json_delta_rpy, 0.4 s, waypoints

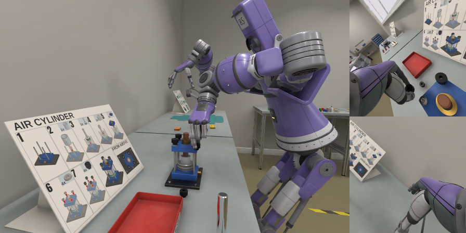R 496 -80 338, 0 0 -100, 100 0 0, 96, tips 15 -12 123, 21 106 124, 4 106 125, -13 107 122. L 448 366 157, -1 -1 -100, -37 -93 1, 9, tips 17 -30 124, 15 -64 125, 6 -45 63, -10 -43 56. Base. Camera 505 1025 350, 2 -99 -16, -100 -2 0

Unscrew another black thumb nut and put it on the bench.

{"right": {"position": {"x": -0.2, "y": -0.3, "z": 0.9}, "rotation": {"roll": -0.1, "pitch": -0.1, "yaw": -0.1}}, "left": {"position": {"x": -8.5, "y": 55.3, "z": -42.7}, "rotation": {"roll": 0.3, "pitch": -0.4, "yaw": -47.7}, "grip": 0.00, "thumb": {"thumb_x": 1.4, "thumb_y": -11.0, "thumb_z": -3.0}, "index": {"index_x": 1.4, "index_y": 10.3, "index_z": -2.9}, "middle": {"middle_x": -0.1, "middle_y": 1.0, "middle_z": 1.5}, "ring": {"ring_x": 0.1, "ring_y": 1.2, "ring_z": 1.6}}, "base": {"forward": 0.2, "left": -0.4, "turn_left": 0.0}}
